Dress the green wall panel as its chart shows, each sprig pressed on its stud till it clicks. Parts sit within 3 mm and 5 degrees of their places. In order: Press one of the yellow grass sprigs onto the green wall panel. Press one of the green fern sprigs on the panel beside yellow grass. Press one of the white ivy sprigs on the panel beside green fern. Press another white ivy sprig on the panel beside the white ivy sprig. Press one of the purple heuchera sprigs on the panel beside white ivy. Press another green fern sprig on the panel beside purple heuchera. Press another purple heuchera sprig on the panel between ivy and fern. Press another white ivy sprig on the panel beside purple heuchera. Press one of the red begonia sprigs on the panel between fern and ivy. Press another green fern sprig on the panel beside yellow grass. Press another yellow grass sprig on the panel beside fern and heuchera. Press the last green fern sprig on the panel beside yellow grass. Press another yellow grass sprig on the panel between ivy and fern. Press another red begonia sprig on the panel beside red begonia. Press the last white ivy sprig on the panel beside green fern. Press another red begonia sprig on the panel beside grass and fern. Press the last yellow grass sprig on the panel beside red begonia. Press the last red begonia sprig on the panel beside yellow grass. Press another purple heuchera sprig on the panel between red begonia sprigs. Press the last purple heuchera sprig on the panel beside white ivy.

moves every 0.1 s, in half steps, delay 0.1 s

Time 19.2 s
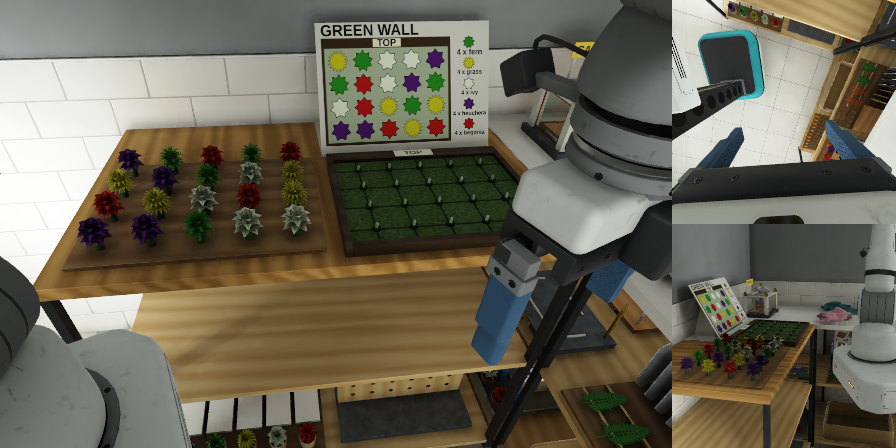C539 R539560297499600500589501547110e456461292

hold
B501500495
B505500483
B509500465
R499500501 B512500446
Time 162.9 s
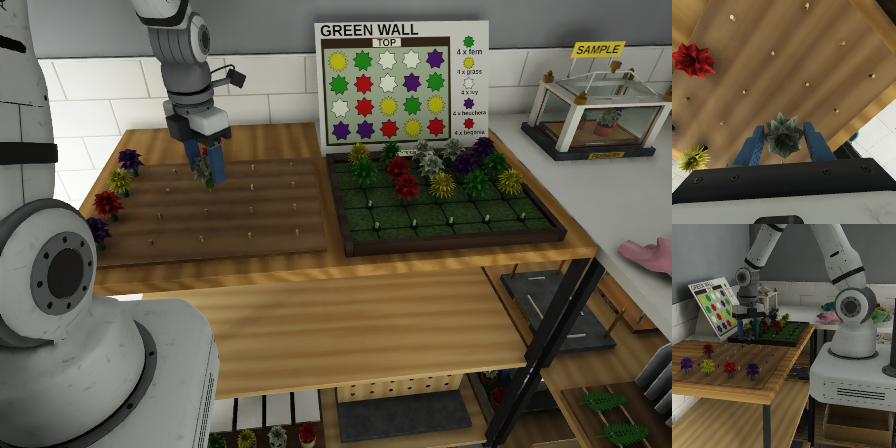C539 R445598408499600501579501438051e438468351

R595470506
R602488505
R605498504
R607502505
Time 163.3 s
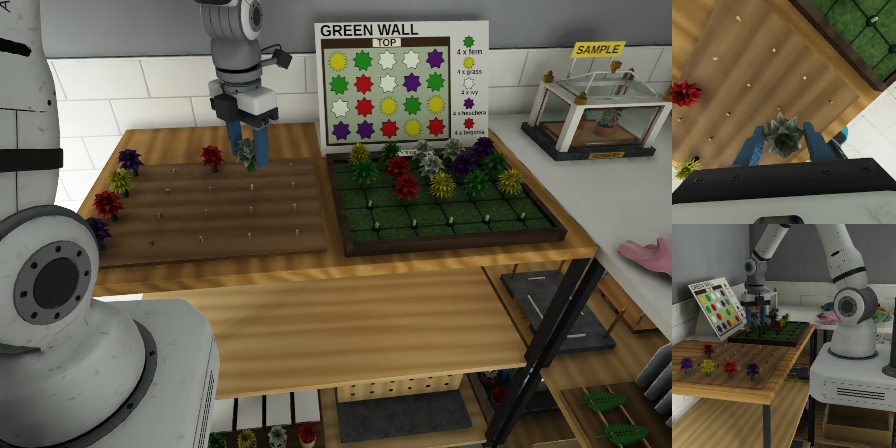C539 R465592409499600500579501438051e445467347

R608500505
R607500505
R607502505
R607502505
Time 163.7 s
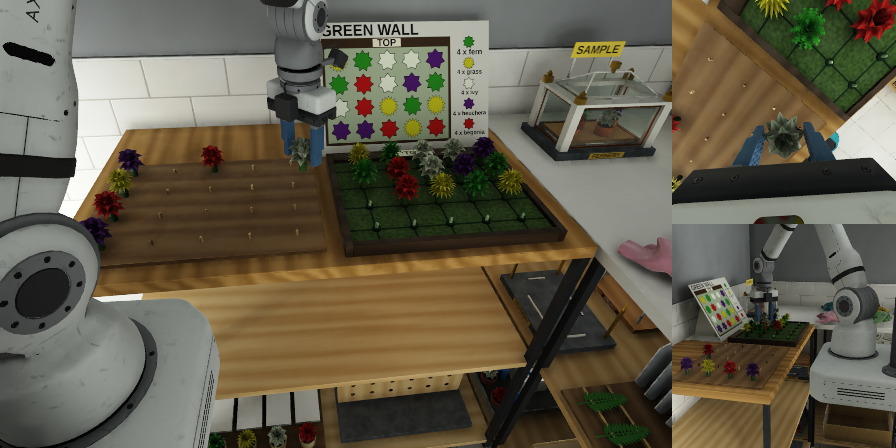C539 R488592411499600500579501438051e455470350

R604504506
R591512504
R578520504
R558522504
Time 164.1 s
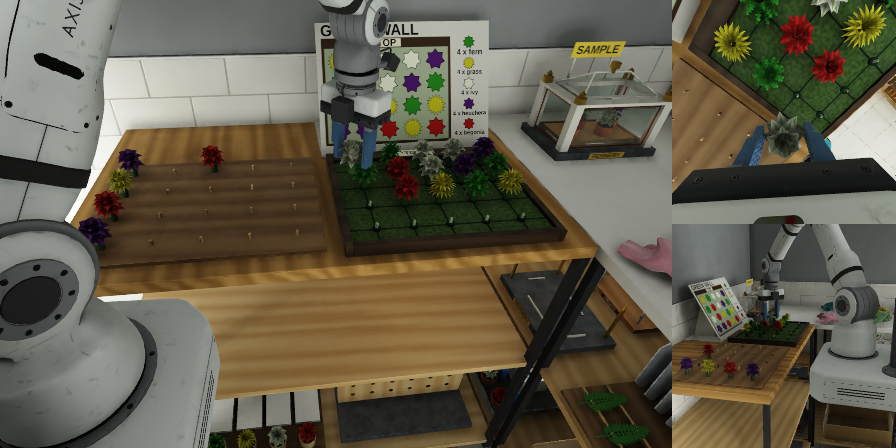C539 R512594412499600500579501438051e469477354

R541520502
R520512501
R506504501
hold
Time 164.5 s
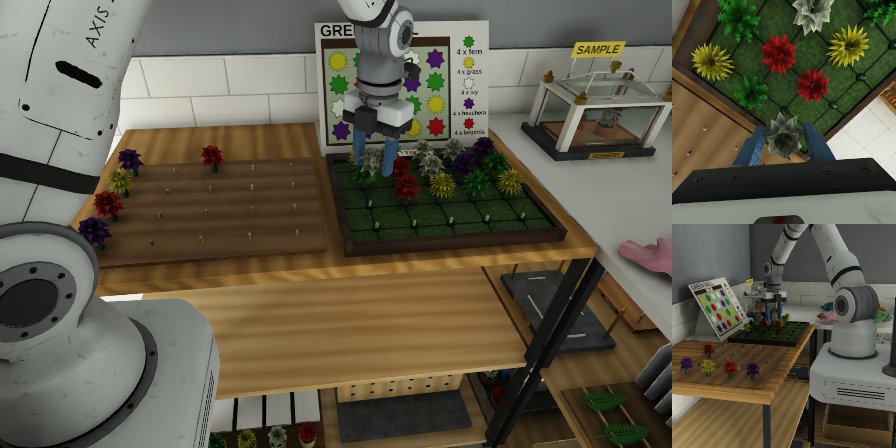C539 R517597412500600500579500438051e473480356

hold
R500526500
R500550500
R502554501
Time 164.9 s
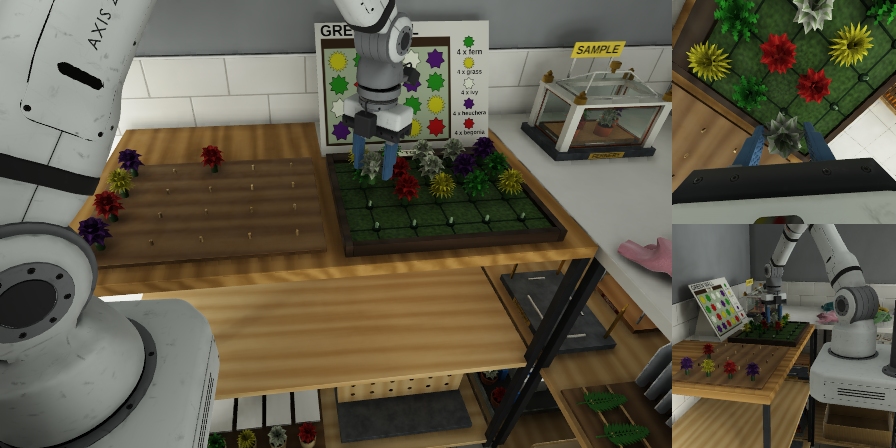C539 R517601412500600500579500438051e473480357

R500542500
R498530499
R498524499
R500530500
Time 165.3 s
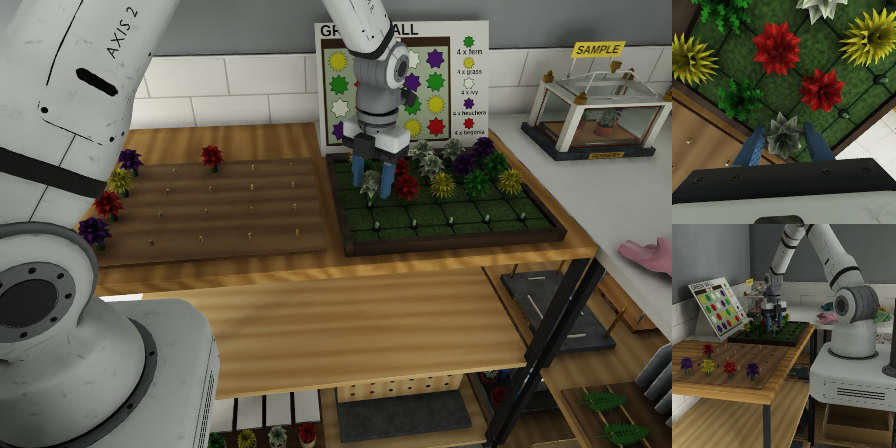C539 R517609412500600500579500438051e476485361

R500534500
R500526500
R500520500
R500508500
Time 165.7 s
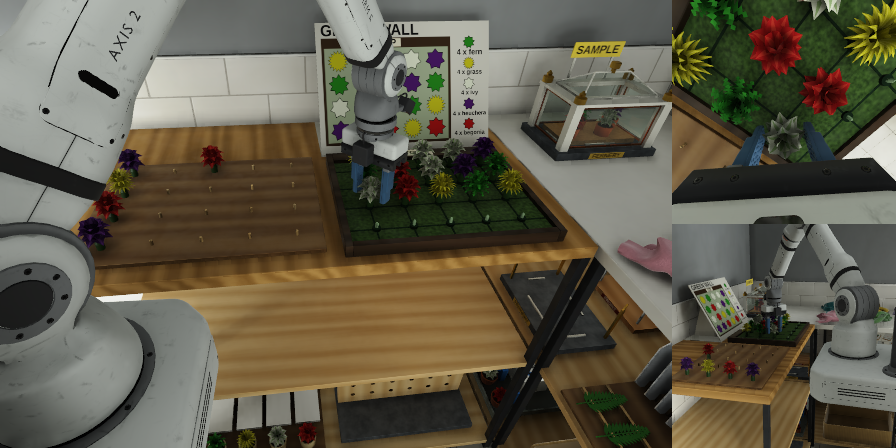C539 R517612412501600500579500438051e477486362

R500496500
R500494500
hold
hold
R499494502500500500517
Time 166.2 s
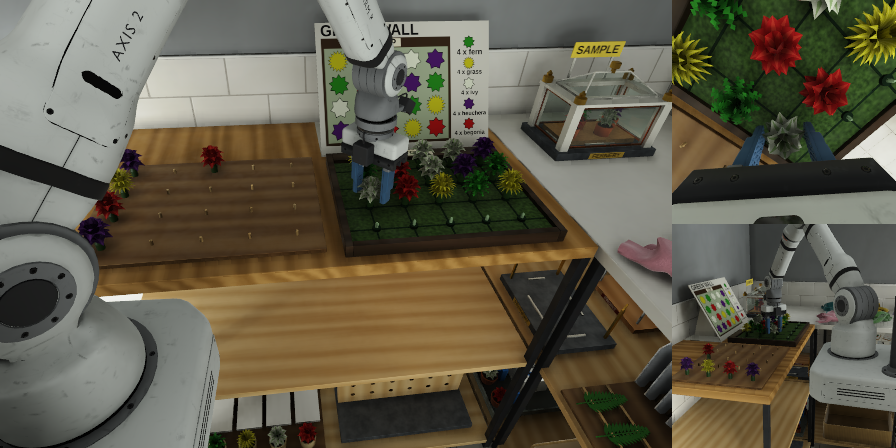C539 R517612412500600500579500438051e477486362

hold
hold
hold
hold
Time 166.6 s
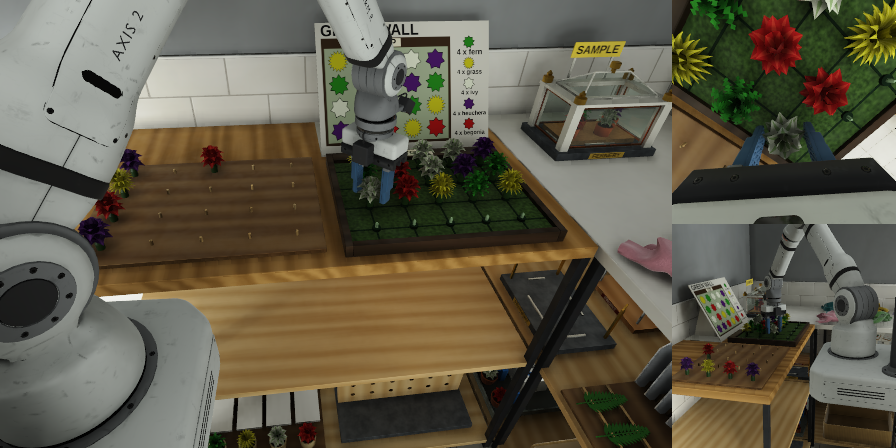C539 R517612412500600500579499438051e477486362

hold
R501498498
R501500498
hold
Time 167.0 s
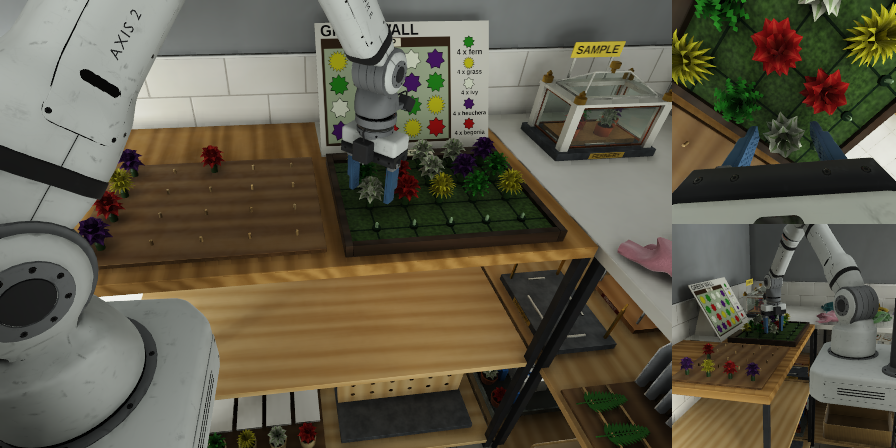C539 R517611412500600500579500438068e477486362

hold
R500476500
R496454503
R478440509
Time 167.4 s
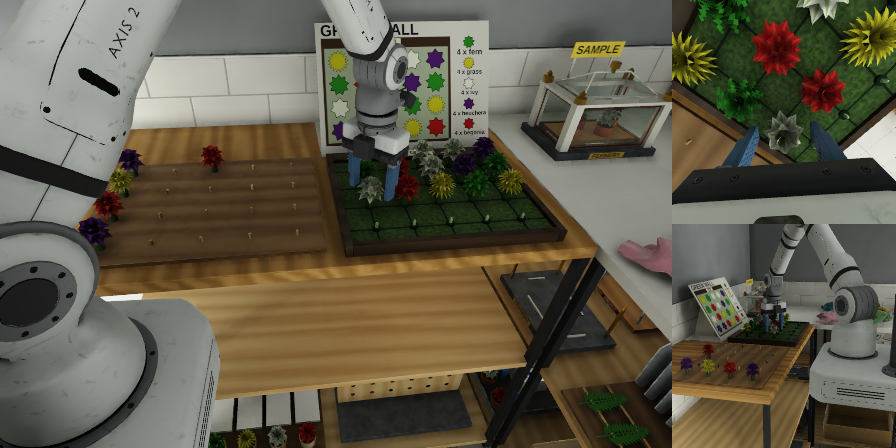C539 R517608413500600500579500438068e476485361

R456442519
R430458531
R410476539
R400490543
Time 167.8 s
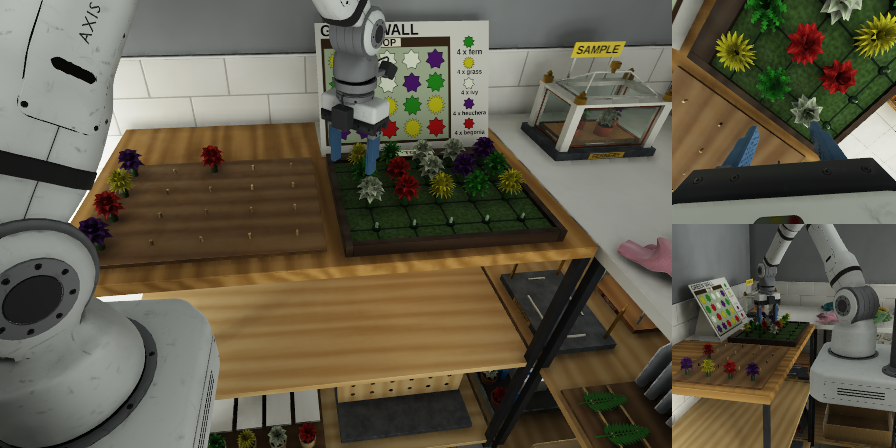C539 R505598417501600500579499438068e468479358

R397498544
R400500543501500503500
R401500544
R400500543
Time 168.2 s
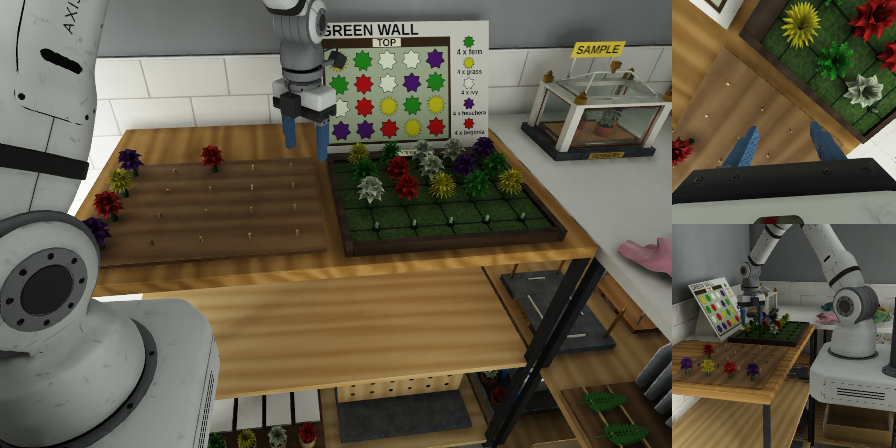C539 R483597427500600500579500438068e458477361

R397500544
R399500545
R400500543
R400504543
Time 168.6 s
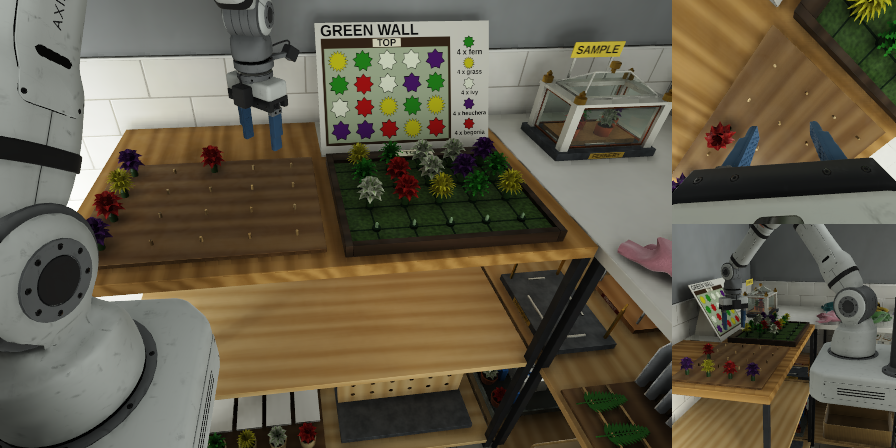C539 R458597437500600500579500438068e445478367

R401508544
R410514539
R424518532
R444518524
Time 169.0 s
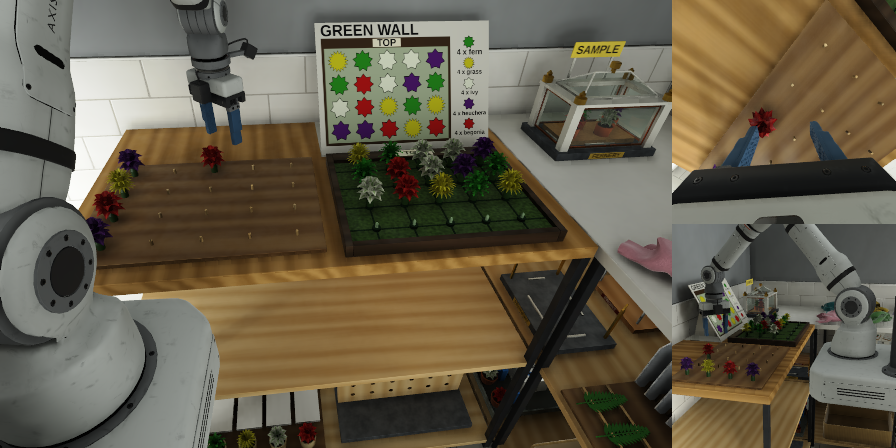C539 R439600445500600500579499438068e436482373

R459516516
R478510509
hold
hold
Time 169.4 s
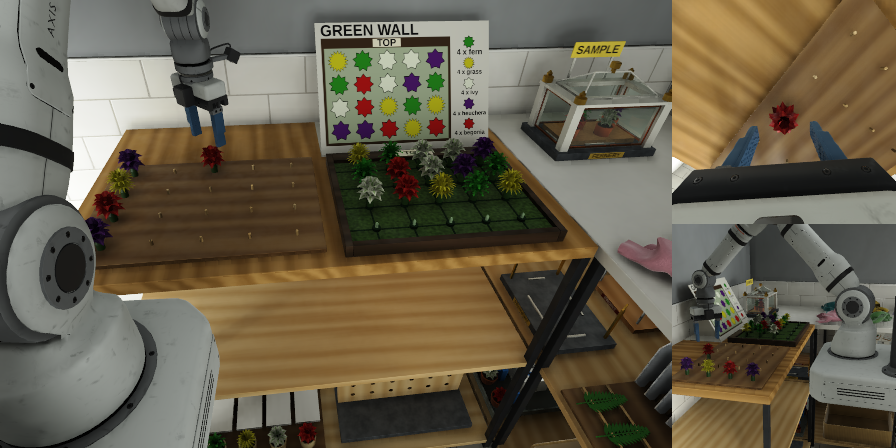C539 R433602447500600500579500438068e434485376

hold
hold
hold
R500520500
R500542500
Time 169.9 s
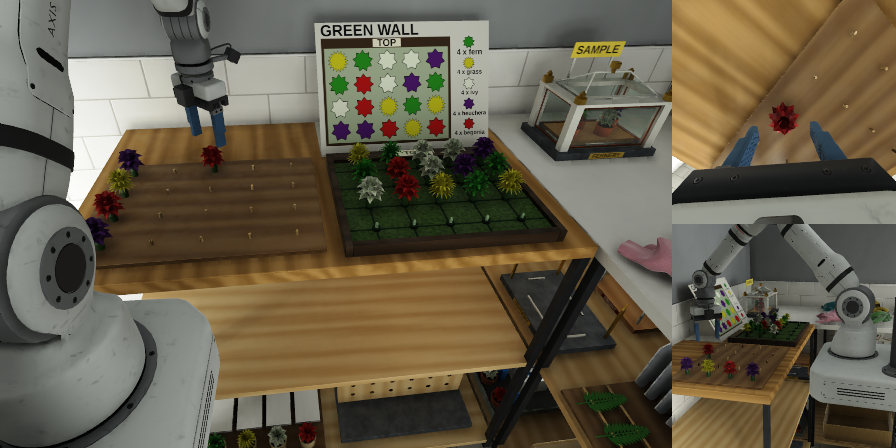C539 R433604447500600500579500438068e434485376

R500554500
R500552500500500500492
R500538500
R500522500
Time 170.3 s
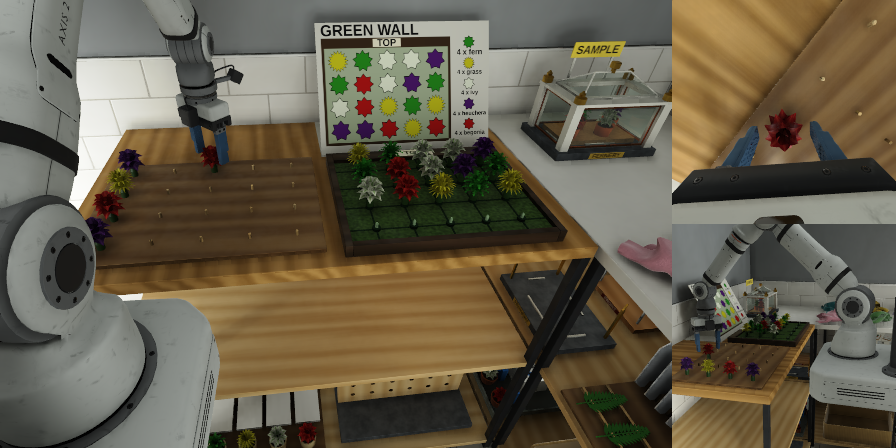C539 R433614447500600500579500438068e434489381

R501510498
hold
hold
R500498500500500500480
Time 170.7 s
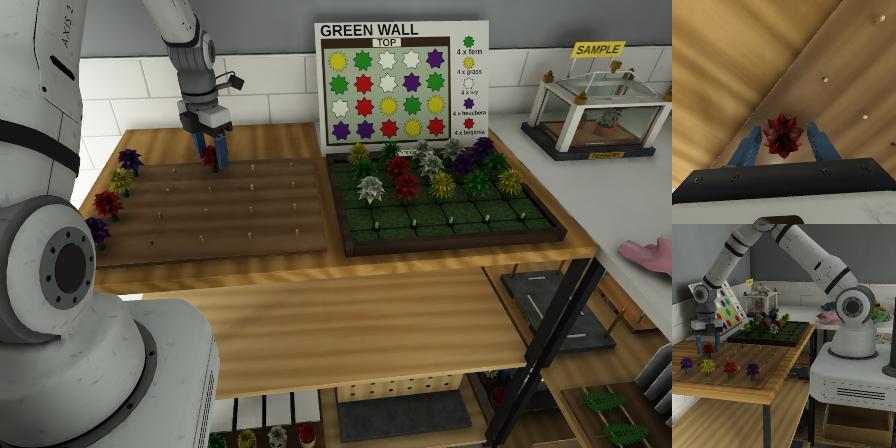C539 R434616447500600500579500438060e434491382

hold
hold
R500500500
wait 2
R500482500
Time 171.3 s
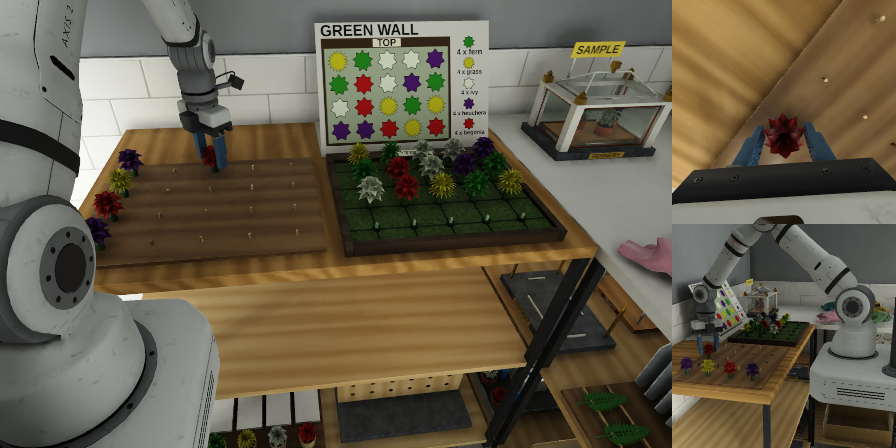C539 R433616447500600500579500438052e434491382

R500460500
R508440497
R518428495
R538422490
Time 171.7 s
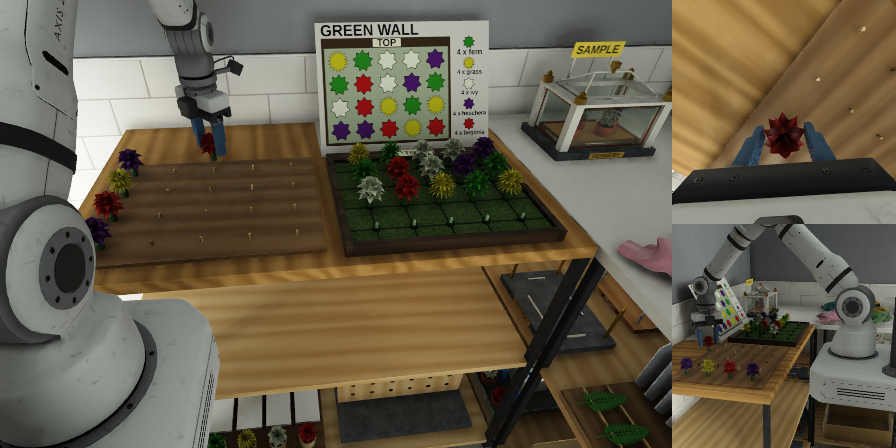C539 R435606447500600500579500438052e434487378

R560426482
R581446475
R593470472
R600488472
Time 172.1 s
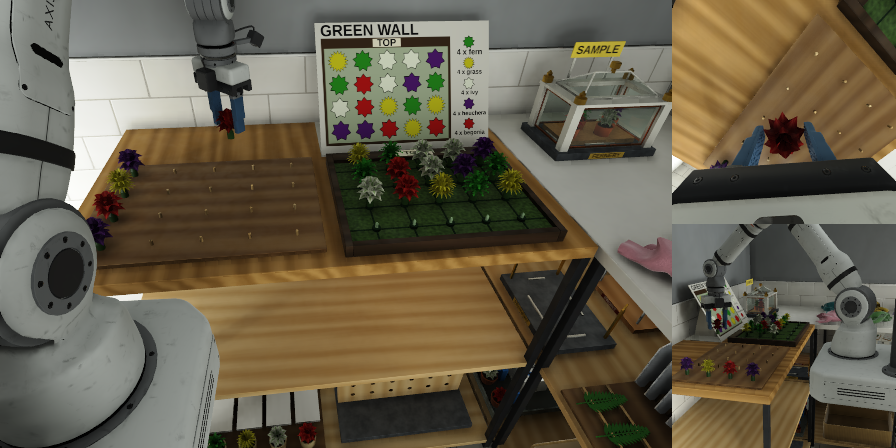C539 R451592442499600500579501438052e442479368

R602496472
R603500470
R603500470
R602500472
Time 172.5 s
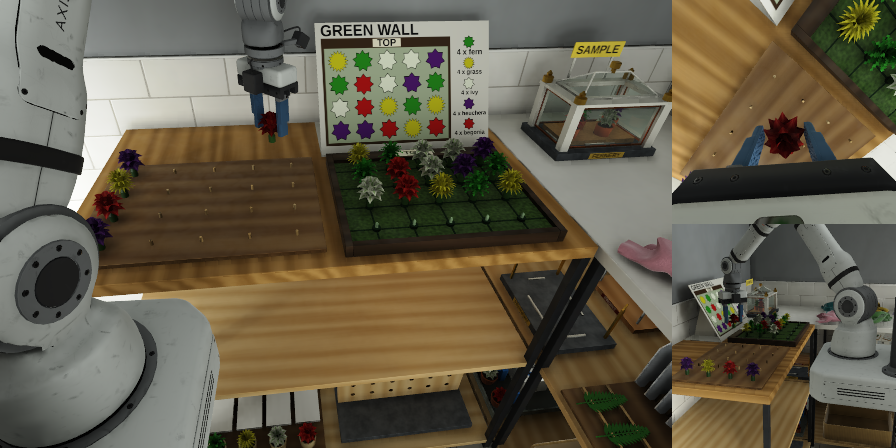C539 R474592436499600500579501438052e452478365

R601500471
R601500469
R603500470
R603500470
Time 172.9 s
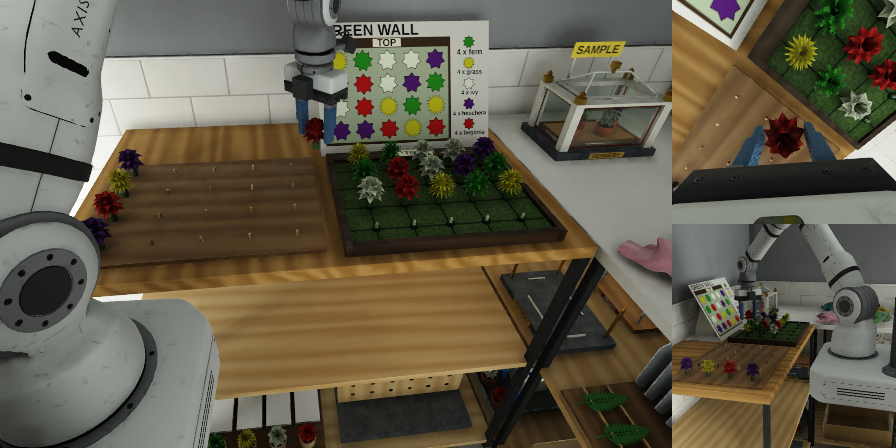C539 R493592431499600500579501438052e459479363

R602500472
R601500471
R601500469
R603500470
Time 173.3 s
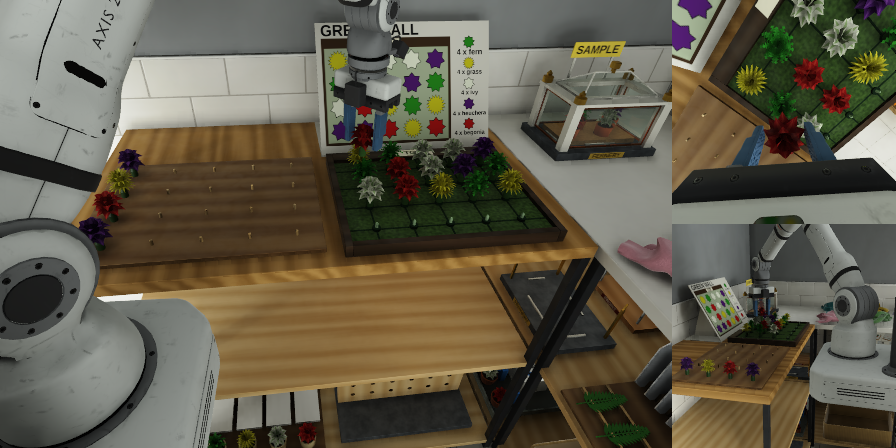C539 R518592424499600500579501439052e473483361

R603500470
R603500470499500497500
R602500472
R601500471
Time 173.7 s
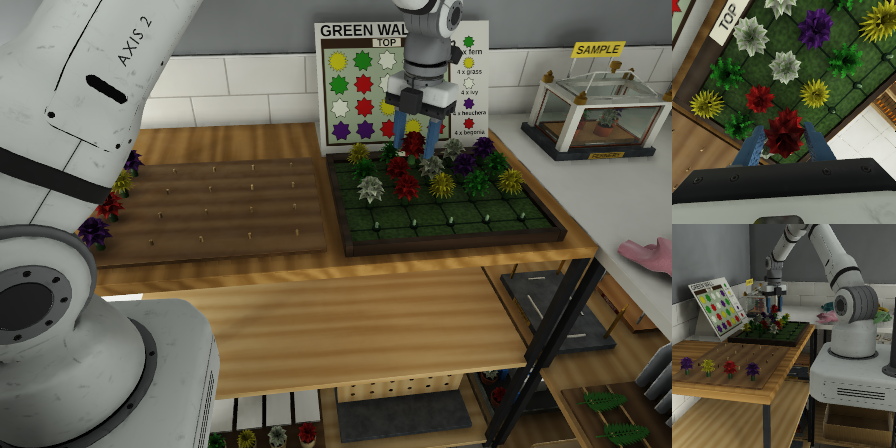C539 R538592419500600500579500439052e482487359

R601500471
R603500470
R603500470
R601500471
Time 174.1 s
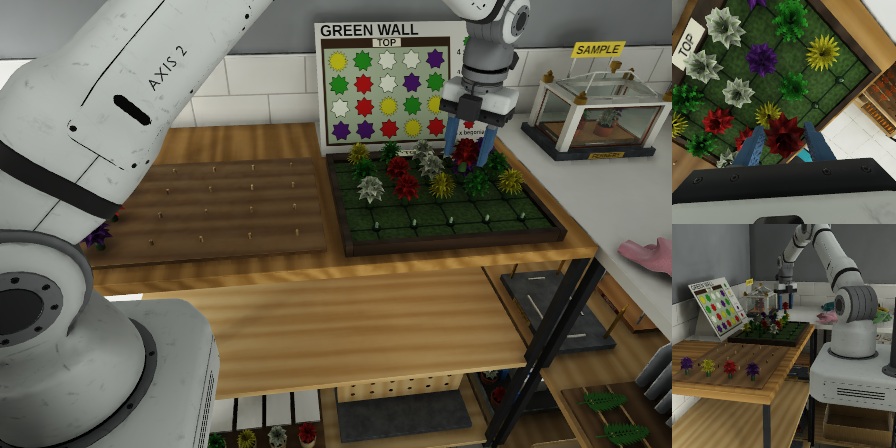C539 R564592412500600500579500439052e497499357

R598502472
R590512474
R577520477
R557522483
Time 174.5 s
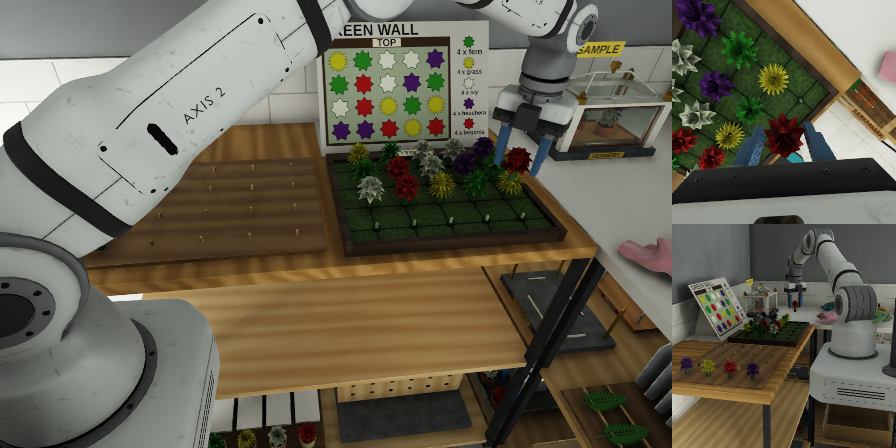C539 R581593407499600500579500439052e506509356

R539520488
R520512494
hold
hold
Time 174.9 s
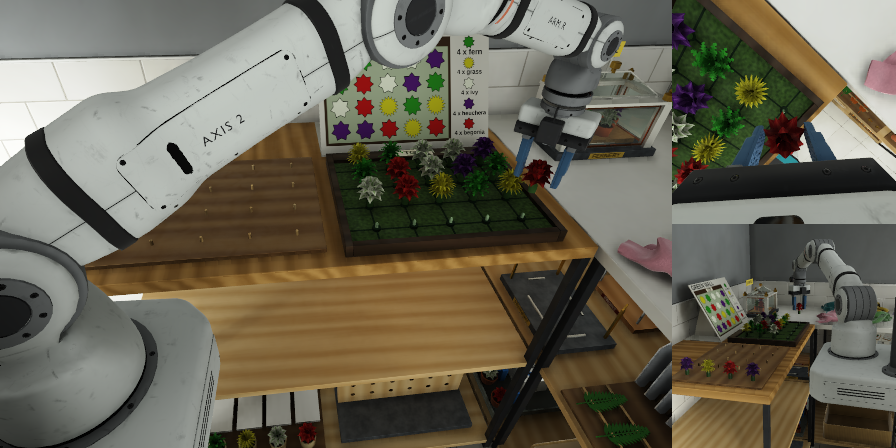C539 R589597405500600500579500439052e512519356

hold
R502526501
R502550501
R500556500
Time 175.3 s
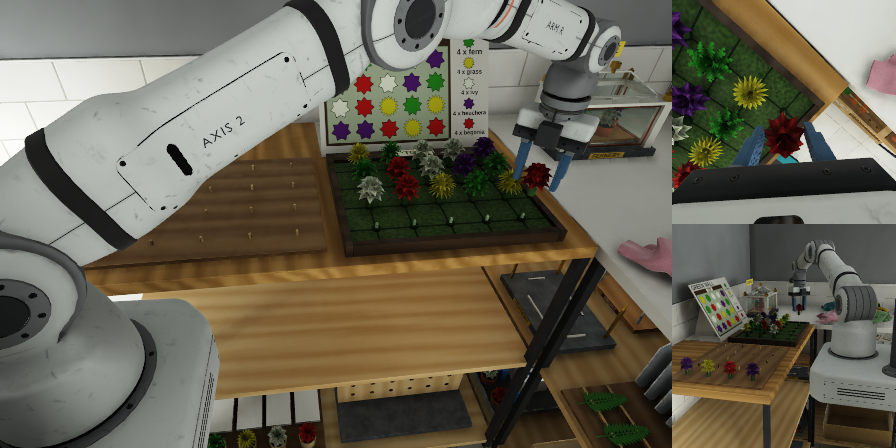C539 R589600405500600500579500439052e512520356

R500542500
R498530499
R500526500
R500530500
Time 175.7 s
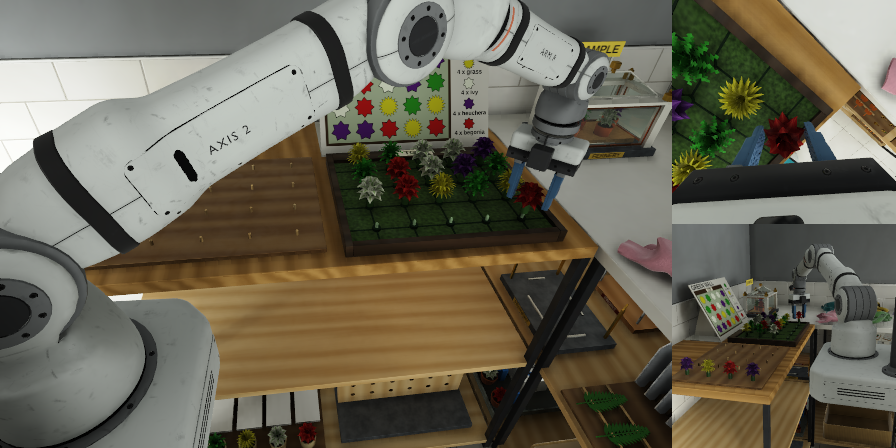C539 R589609405500600500579500439052e513524357

R500534500
R500524500
R500522500
R500510500
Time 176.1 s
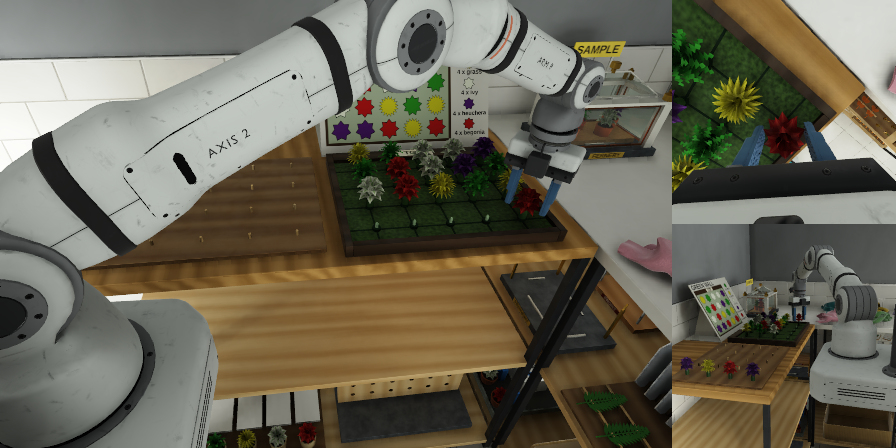C539 R589612405500600501579500439052e514526357

R500498500
R500494500
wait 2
R500494500500500500516
hold
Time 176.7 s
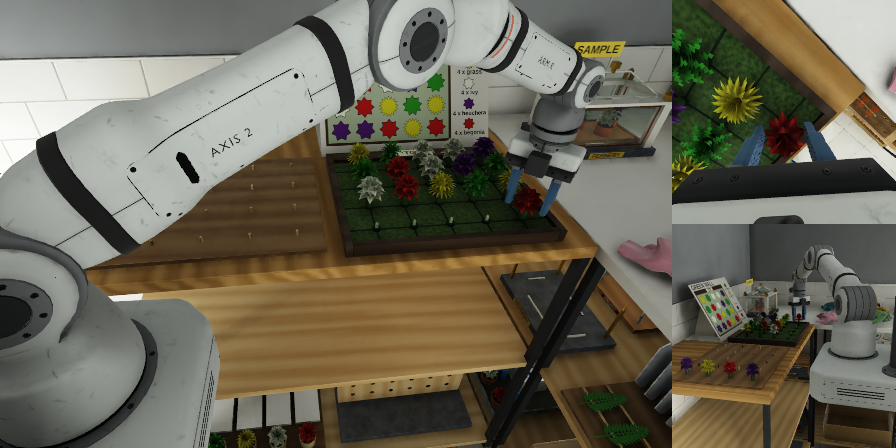C539 R589612405500600500579500439052e514525357

hold
hold
hold
hold
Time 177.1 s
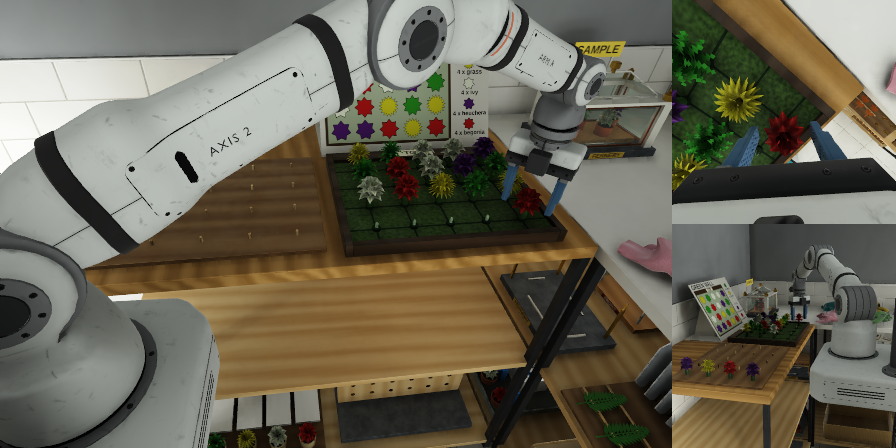C539 R589611405500600500579500439068e514525357

hold
hold
R500478500
R496454500
R477440502
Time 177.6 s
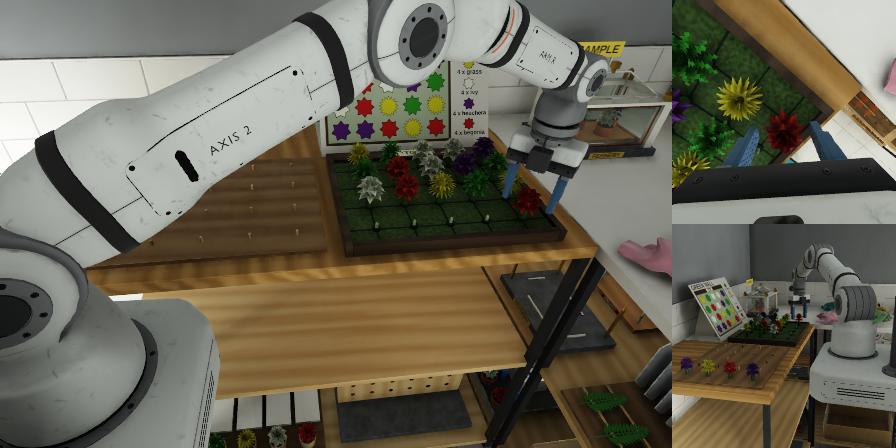C539 R588606405500600500579500439068e513522357

R454442504
R425458508
R404476510
R395490511
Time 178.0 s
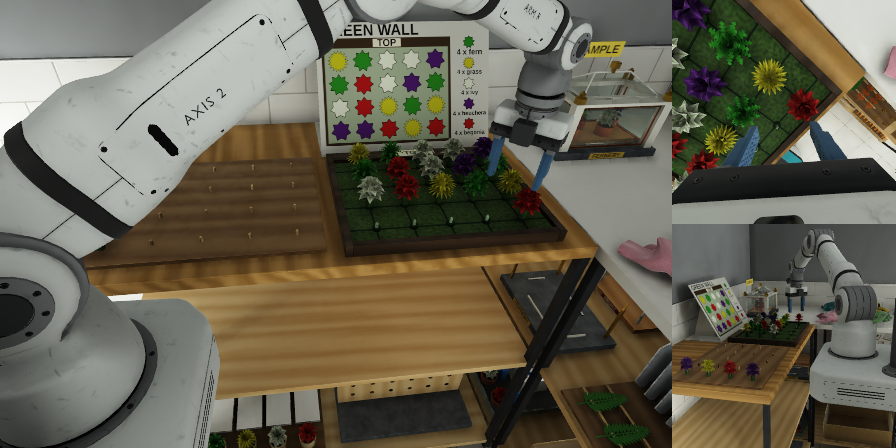C539 R576598406500600500579500439068e506509356

R393496511
R393498511
R393498511
R393500511
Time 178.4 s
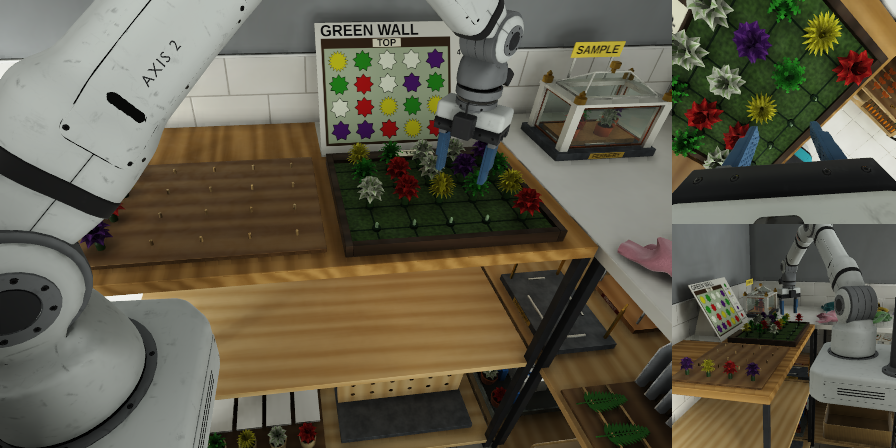C539 R553597408501600500579500438068e493494356

R393500511
R393498511
R393498511
R393500511
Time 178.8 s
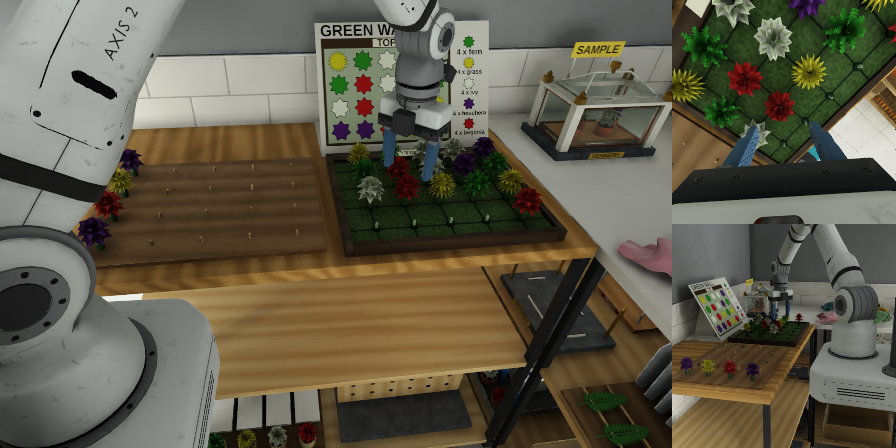C539 R526597410501600500579499438068e477482355

R393500511
R393498511
R393498511
R393500511
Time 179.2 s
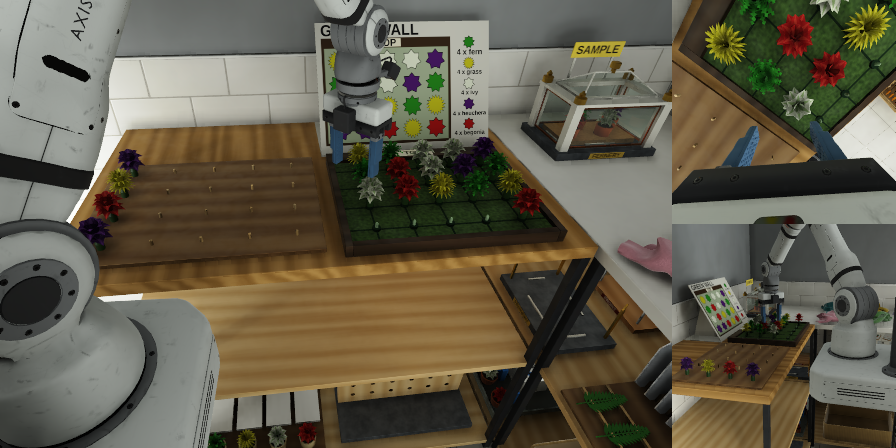C539 R506597412501600500579499438068e468477355

R392500512
R392500512501500503500
R393500511
R394498509
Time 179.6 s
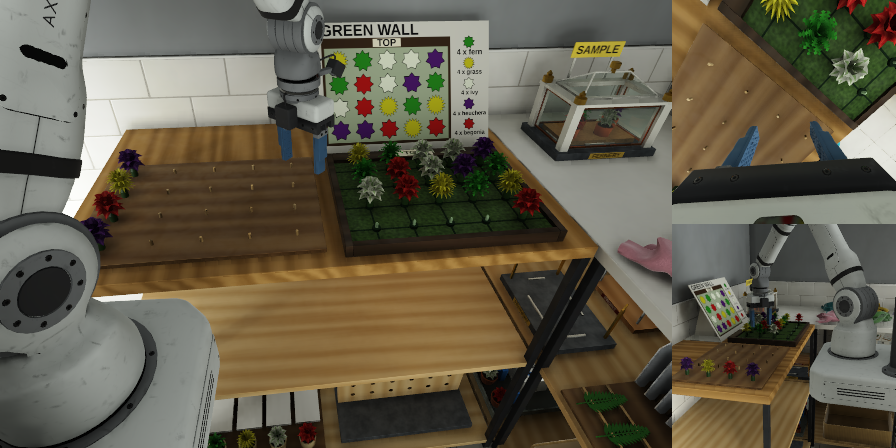C539 R480597415500600500579500438068e454472355

R393498511
R392500512
R393500511
R393500511
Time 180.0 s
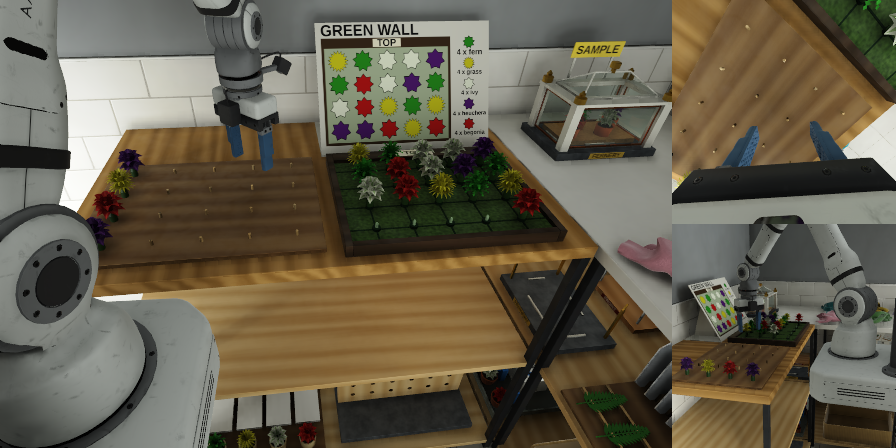C539 R459597416501600500579499438068e446470354

R393500511
R392500512
R392498512
R392498512
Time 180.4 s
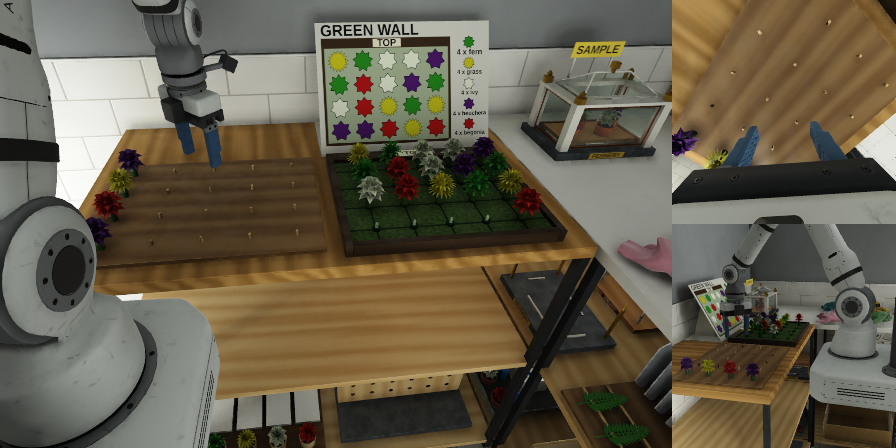C539 R436597418501600500579499438068e436470355

R392500512
R393504511
R395508511
R406514510
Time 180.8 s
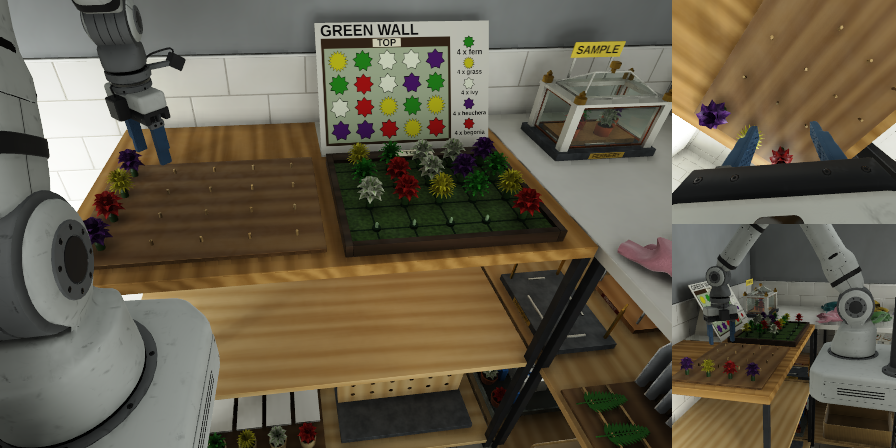C539 R412597420501600500579499438068e425471357

R421520508
R439522506
R455516505
R477508502
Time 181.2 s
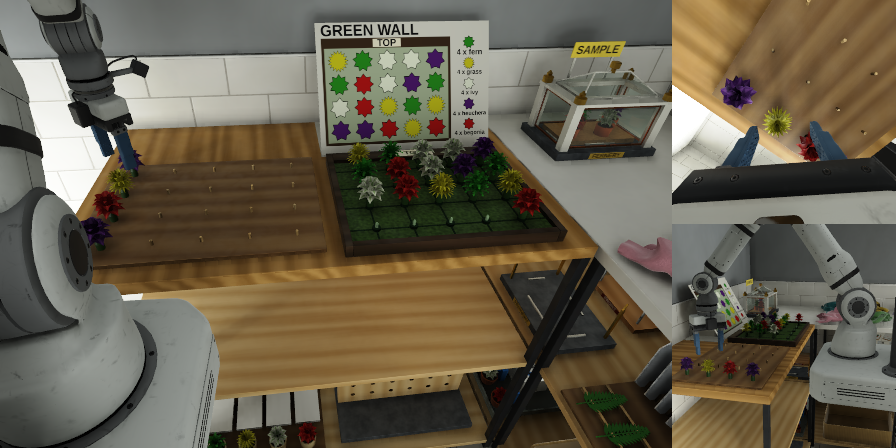C539 R396601422501600500579499438068e417475361

R493502501
hold
hold
R500522500
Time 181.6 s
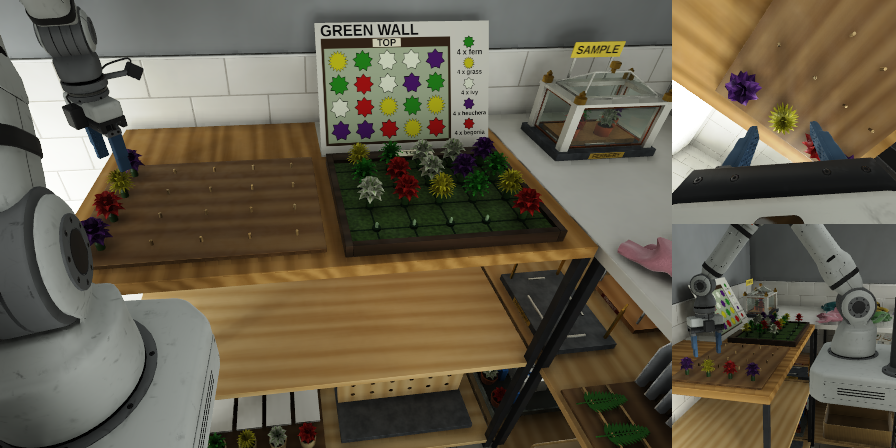C539 R394602422500600500579500438068e415476362

R500544500
R499554502
R500550500500500500492
R501538498
